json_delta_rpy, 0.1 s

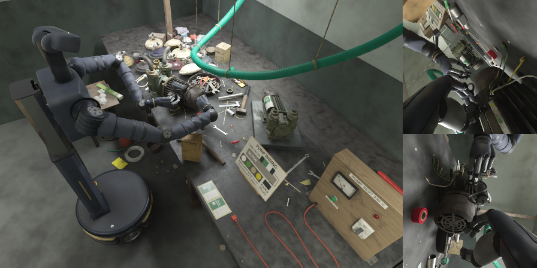R 738 -103 893, 74 49 -46, -43 87 24, 26, tips 15 26 125, 24 67 125, 6 67 125, -10 40 66, -22 39 59. L 609 50 891, 95 30 5, -30 95 3, 15, tips 17 -31 124, 25 -61 125, 8 -60 125, -10 -43 56, -22 -41 51. Base. Camera 33 -1117 1932, 37 57 -73, 83 -55 0

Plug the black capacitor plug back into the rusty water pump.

{"left": {"grip": 0.00}}
